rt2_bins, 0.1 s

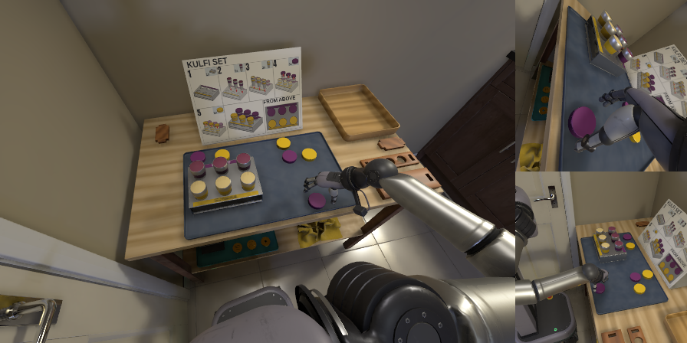R 346 -312 849, 0 1 -100, 77 64 1, 75, tips 13 -5 105, 20 83 105, 5 83 106, -9 34 55. Base. Head -19 55. Camera 117 -27 1424, 54 -19 -82, -33 -94 0

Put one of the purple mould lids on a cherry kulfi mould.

0 129 128 121 128 128 128 42 128 128 128 128 127 128 128 128 128 128 128 128 128 128 128 128 128
